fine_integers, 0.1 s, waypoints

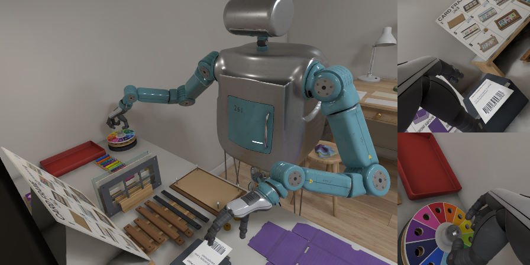R 319 -695 911, -1 0 -100, 51 -86 -1, 26, tips 16 19 106, 17 75 108, 7 44 74. L 496 198 948, 46 -12 -88, -85 23 -48, 96, tips 15 12 123, 21 -106 124, 4 -106 125. Base. Camera 849 511 1496, -60 -66 -46, -71 70 -8
31867,-69541,91120,-30225,-8377,108,2583,1623,1851,10612,1650,7480,10765,652,4389,7389,49617,19778,94767,-16970,22043,-5581,9600,1516,1198,12310,2121,-10566,12424,410,-10619,12530,0,0,0

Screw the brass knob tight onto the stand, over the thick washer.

31897,-69559,91120,-30179,-8495,54,3040,1923,1451,11412,1650,8179,11765,552,4389,8589,49600,19828,94676,-17024,22078,-5593,9600,1515,1194,12311,2122,-10562,12426,410,-10615,12531,-18,-14,0
